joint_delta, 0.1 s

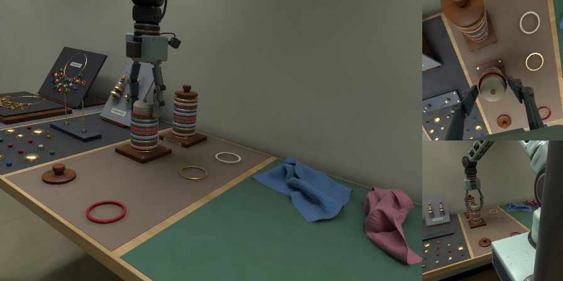R joints 7 47 28 81 -24 58 28, 602 97 133, 0 -1 -100, -4 -100 1, 80. Torso joints 376. Base. Camera 14 -524 355, 78 53 -34, 59 -80 9

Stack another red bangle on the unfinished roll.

R500500500500500500500509 B500500500
